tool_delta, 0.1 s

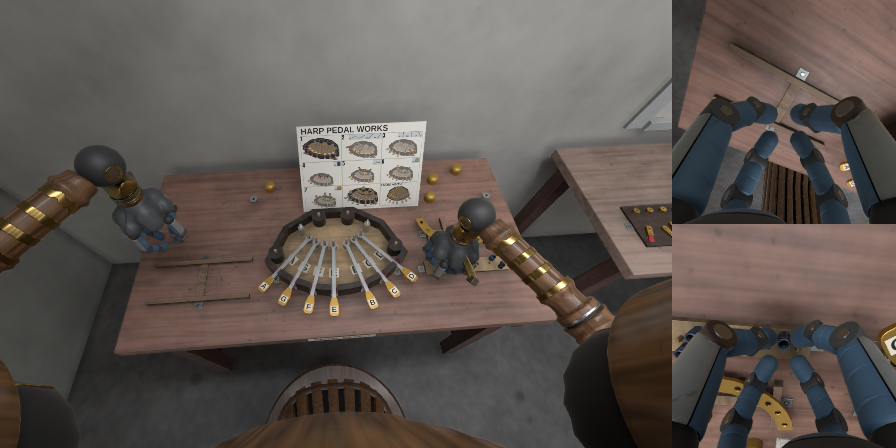R 329 883 396, 0 100 0, -81 1 58, 28, tips 0 -24 179, 24 0 179, 0 24 179, -24 0 179. L -460 737 415, 0 100 0, 22 0 98, 27, tips 0 23 179, 23 0 179, 0 -23 178, -24 0 179. Base. Head -4 58. Camera 935, 0 85 53, 100 0 0

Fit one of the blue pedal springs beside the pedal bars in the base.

R501499513500500500501t500500500i500500500m500501500r500500500 L500500500500500500501t500499500i500500499m500500500r501500500 B500500500
